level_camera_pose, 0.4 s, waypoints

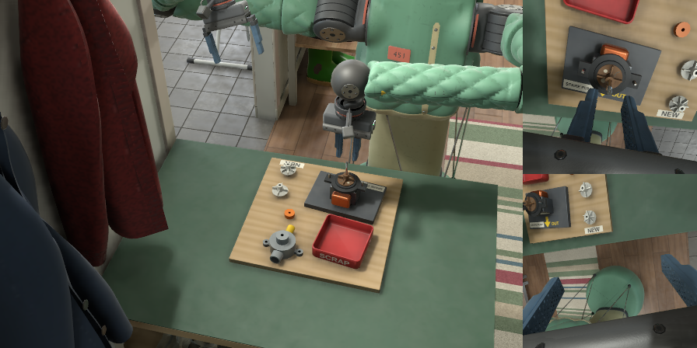R -102 940 1427, 24 91 -34, -93 31 18, 110. L 153 1057 1168, 0 100 -1, -93 0 37, 28. Base. Camera 2052, -3 69 72, 100 5 0
R474735607524591466407531518110 L538764542500600499407500537028 B500500500

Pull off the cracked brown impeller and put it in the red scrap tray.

L538781542500600500407500537028
